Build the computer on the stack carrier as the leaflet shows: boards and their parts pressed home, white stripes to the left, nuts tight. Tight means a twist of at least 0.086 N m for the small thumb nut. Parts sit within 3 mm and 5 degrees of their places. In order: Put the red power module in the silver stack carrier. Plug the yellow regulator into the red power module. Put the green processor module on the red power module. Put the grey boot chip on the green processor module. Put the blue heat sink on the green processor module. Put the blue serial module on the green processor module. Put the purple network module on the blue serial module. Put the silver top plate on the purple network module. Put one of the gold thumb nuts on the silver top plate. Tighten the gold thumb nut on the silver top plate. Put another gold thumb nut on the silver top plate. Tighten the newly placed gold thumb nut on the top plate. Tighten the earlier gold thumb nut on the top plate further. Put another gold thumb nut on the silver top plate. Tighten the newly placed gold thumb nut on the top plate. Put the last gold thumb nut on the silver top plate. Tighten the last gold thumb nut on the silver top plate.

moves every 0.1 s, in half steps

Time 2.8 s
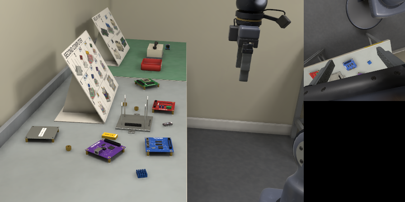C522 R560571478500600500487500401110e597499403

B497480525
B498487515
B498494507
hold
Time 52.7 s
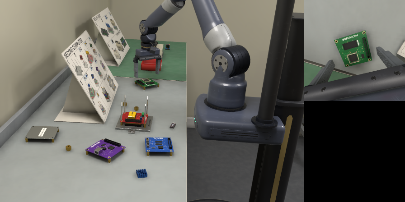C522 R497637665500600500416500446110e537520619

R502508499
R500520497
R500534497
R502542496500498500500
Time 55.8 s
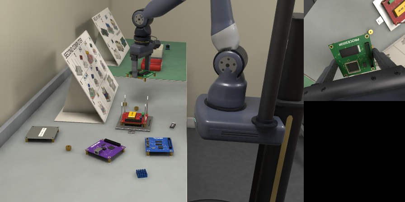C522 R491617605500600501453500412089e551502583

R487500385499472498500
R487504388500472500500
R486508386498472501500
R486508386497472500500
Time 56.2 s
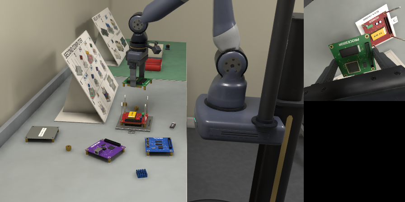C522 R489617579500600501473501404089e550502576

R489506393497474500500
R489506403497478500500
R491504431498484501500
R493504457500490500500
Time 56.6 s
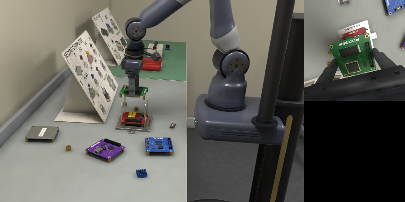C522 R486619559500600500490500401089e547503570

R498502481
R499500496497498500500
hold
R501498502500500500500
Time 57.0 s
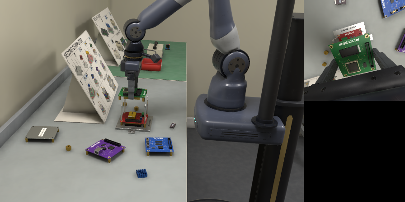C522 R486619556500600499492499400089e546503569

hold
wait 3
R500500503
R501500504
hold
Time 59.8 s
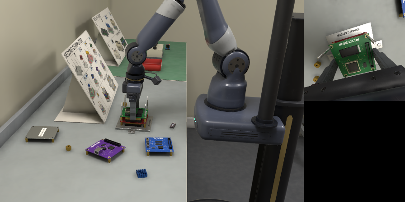C522 R488640557501600500492500400089e532510566

R503520500
R501520502
R501528502
R501534502
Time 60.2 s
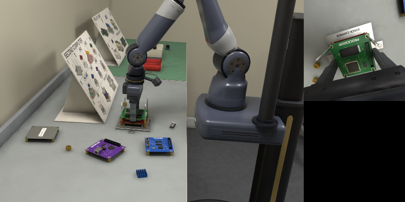C522 R488641557500600500492500400089e530510566

R503534500500500500500
R503532500
hold
hold
R503518500
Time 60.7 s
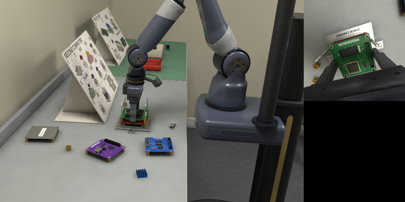C522 R488641557499600500492500400089e530511566

R501508502500500500500
R501502502
R501496502
hold
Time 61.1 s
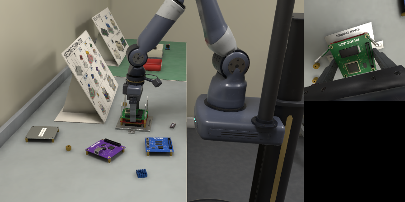C522 R488641557499600500492500400089e531510566

hold
R501496502500500500513
hold
hold
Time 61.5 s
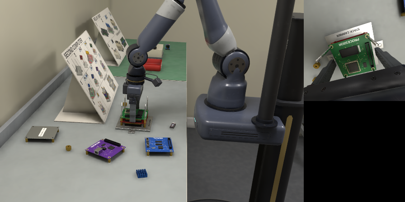C522 R488641557499600500492500400102e531510566

hold
R500498500
R500488500
R501472502
R501444502
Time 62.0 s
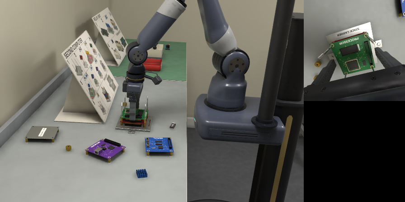C522 R488638557499600500492500400102e533509566

R501422502500500500460
R503404500500500500460
R507402499500494500460
R529414497500470500460
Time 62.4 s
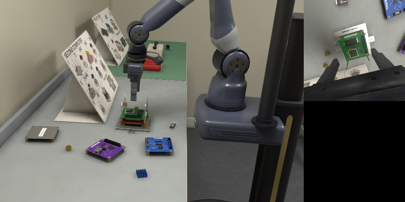C522 R488618557498600500493500400079e549502569

R556442496500442497460
R579480493500420497463
R588516491500408500500
R591532492500404500500
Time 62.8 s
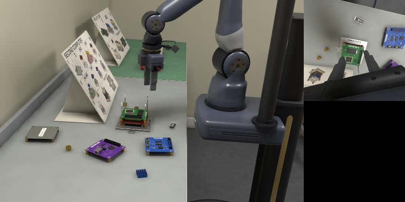C522 R504613556499600500547500412043e565499572

R592536493502402499500
R582550493500410497500
R572566494499424498500
R546576497500452500500
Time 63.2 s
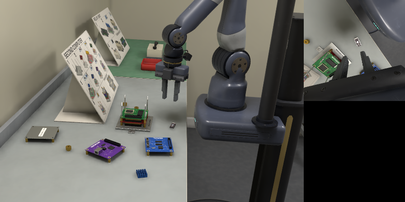C522 R522624554500600500592500461033e569498572

R520578499500478500500
R506560501
R501536502
R501516502
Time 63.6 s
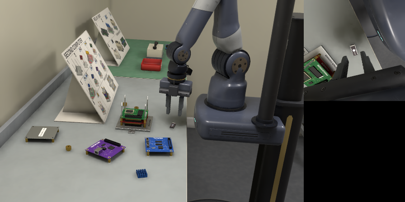C522 R525637554500600500596500470033e555501566

hold
hold
hold
R498510501
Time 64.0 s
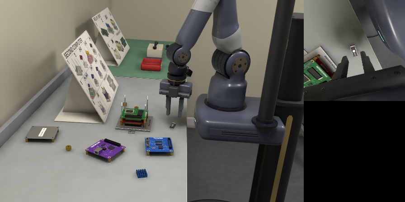C522 R525638554500600500595500470033e554501566

R500520503
R500534503
R500544503
R498538501
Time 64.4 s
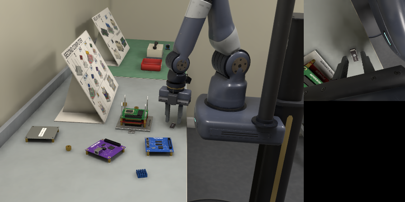C522 R524646554500600500595500470033e543505562

R501524502
R501512502500498500500
hold
R500500500500500500500
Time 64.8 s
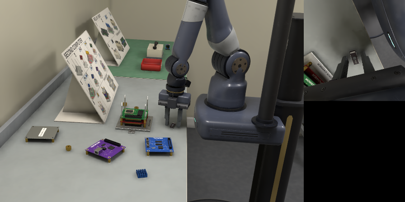C522 R524649554500600500596500471033e538507560

R501498502500500500474
hold
R501500502
hold
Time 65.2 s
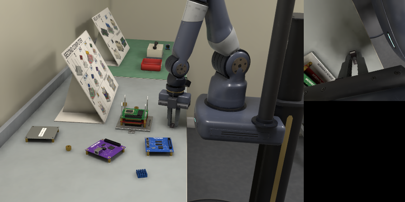C522 R524649554500600500596500471015e539507560

hold
hold
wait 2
R500486500
R498470501500506500500
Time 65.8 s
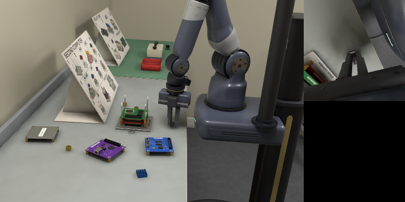C522 R524646554500600500595500470014e540506561

R491446502500526500500
R483426504500548500500
R473422504500574500500
R465430505500592500500
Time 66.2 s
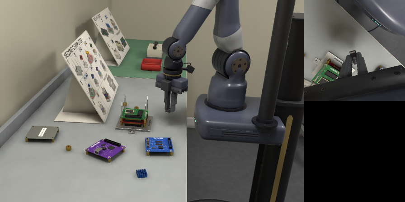C522 R520631555500600500573500432014e558500568

R462434507500600500500
R462436507500602500500
R463440504500602500500
R463446504500602500500
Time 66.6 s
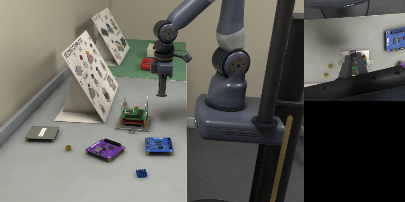C522 R511617556500600500505500400014e567499572

R462460507500602500500
R462478507500600500500
R461492506500604500500
R464502506500602500500
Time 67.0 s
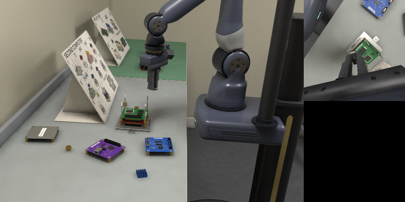C522 R503613557500600500433500426014e565499572

R464506506500602500500
R464510506500602500500
R465530508500596500500
R469554507501586502500
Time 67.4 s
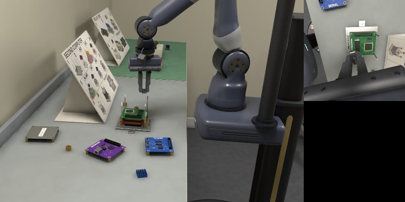C522 R495618558501600500400501491014e555500570

R481574502501556502500
R494580502498520501500
R501564502498504501500
R501540502
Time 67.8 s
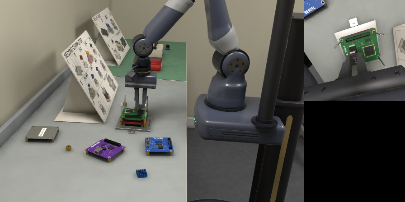C522 R493634558500600500400500508014e541505568

R501516502501500502500
R501504502
hold
hold
R503504500
